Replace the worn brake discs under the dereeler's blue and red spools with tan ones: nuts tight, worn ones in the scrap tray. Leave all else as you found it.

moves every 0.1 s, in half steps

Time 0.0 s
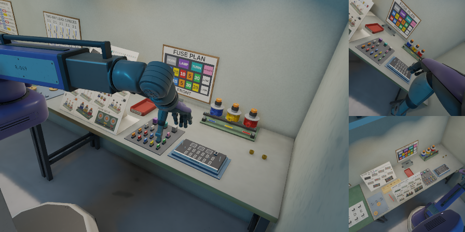C529 R502592400500600500551500586093t515490622i521603619m504605623r487605619l472601598e468545385

R498498501
hold
Ri501500500r500493502l500498501
Ri502500500m501500500r500464501l501481507
Rm502500500r501442485l504457503
Rm502500500r503438464l509439482
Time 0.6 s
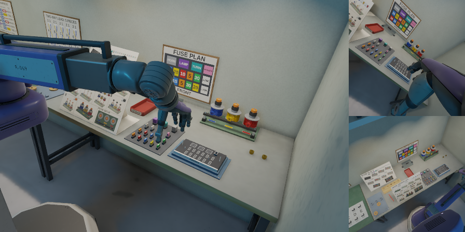C529 R502592400500600500551500586093t515490622i523603619m504605623r487584623l472591603e468545384

Ri501500500r504460461l509451468
Rr503483471l507473470
Rr501496487
hold
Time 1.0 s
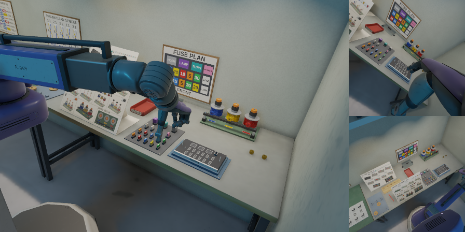C529 R502592400500600500551500586093t515490622i524603619m506605623r491532581l481533574e468545384

R500500514500504500500t500504500i500497501m500496500r500500497l501500497
R501502533500508500500t500507500i500494502m500493500l501500498
R505506563500514500500t500510500i500491503m500490500
R509508589500522500500t500511500i500492502m500489500
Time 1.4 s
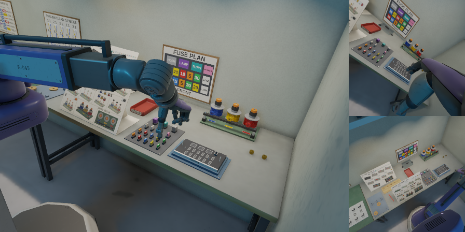C529 R503593407500600500556500583086t515497622i524598621m506599623r491532578l481532571e467546391

R509510611500528500500t500511500i500491502m500489500
R510510625499530498500t500512500i500491501m500489500
R507512635499532498500t500510500i500491501m500489500
R503512637502534499500t500507500m500495500
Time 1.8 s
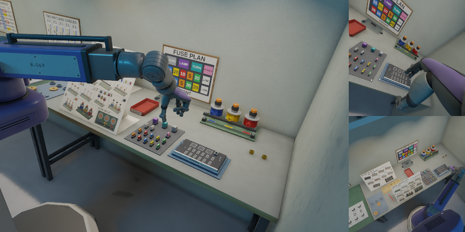C529 R505595433499600499573501568060t515510622i524586623m506585623r491532578l481532571e463548415

R499512635502534499500t500505500i500495500m500495500
R497512634500534497500t500501500i500496500
R493512637500534497500t500499500
R489512637502534499500t500501500i500498500
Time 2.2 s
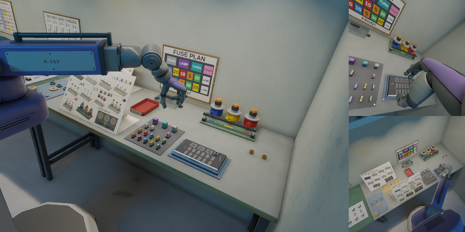C529 R505598461500600499588501548052t515514622i524581623m506580623r491532578l481532571e458550442

R484512634502534499500t500503499i500498500m500497499r500499499
R479512634502534499500t501513498i499493500m500493499r500499496l501499497
R475512632500532497500t500500499i500499500m500499500r500499500l501500500
R473514632500532500500t500497501i500501500m500503501r500500501
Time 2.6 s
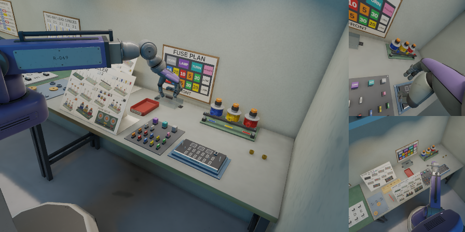C529 R501601489500600499597500525039t516521621i523576623m506576622r491531576l482532569e452552470

R468514632500534500500t499494501
R466512629502534499500i500502500
R465510620502532499500m500501500
R467510609501528502500
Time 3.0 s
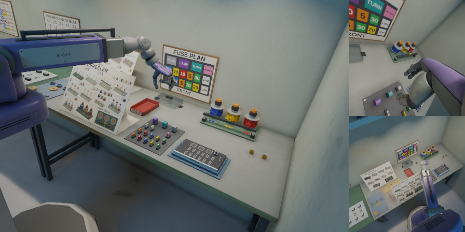C529 R494604517500600499600500500049t515515622i523580623m506580623r491531578l482532571e446555498

R474508584501522502500
R481504560502516499500
R490502534502508499500
hold
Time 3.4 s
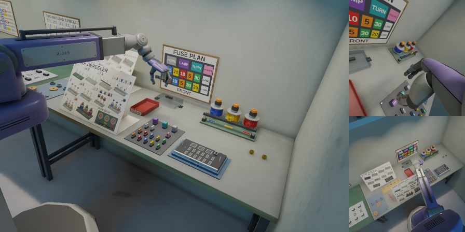C529 R490606531501600500599499488049t515515622i523580623m506580623r491531578l482532571e443556513

R500498500
hold
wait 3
R500498497
hold
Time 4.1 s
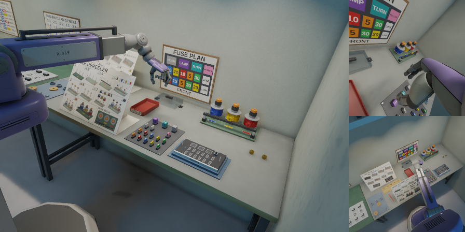C529 R490605531500600500599500488049t515515622i523580623m506580623r491531578l482532571e443556513

hold
hold
B501497500
B504489500
B508479500
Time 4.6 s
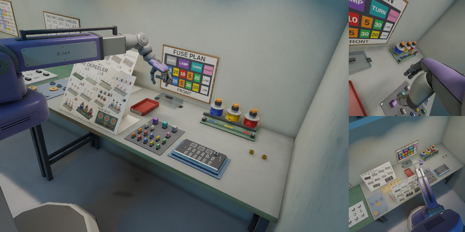C529 R491605531501600500599499488049t515515622i523580623m506580623r491531578l482532571e445556513

B512468500
R503500498 B516459500
B519452500
B521446501
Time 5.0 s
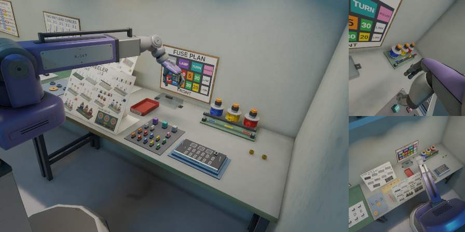C529 R507605528500600500599500488049t515515622i523580623m506580623r491531578l482532571e463556510

B523441501
B524438500
B524438500
B523439500
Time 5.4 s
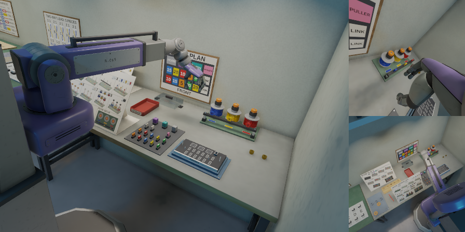C529 R537605523500600500599500488049t515515622i523580623m506580623r491531578l482532571e491556505

B521444500
B519450500
B517457501
B514466501
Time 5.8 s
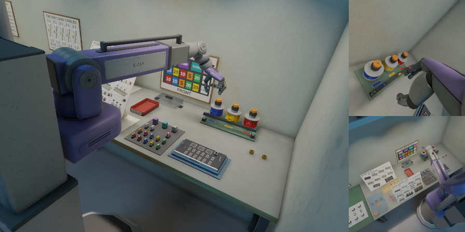C529 R561605519500600500599500489049t515515622i523580623m506580623r491531578l482532571e514556501

B509476500
B505486500
hold
hold
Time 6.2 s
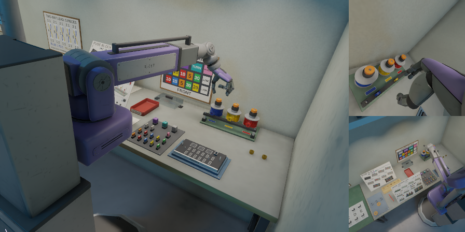C529 R568605518500600500599500489049t515515622i523580623m506580623r491531578l482532571e521556500

hold
hold
hold
R503506515
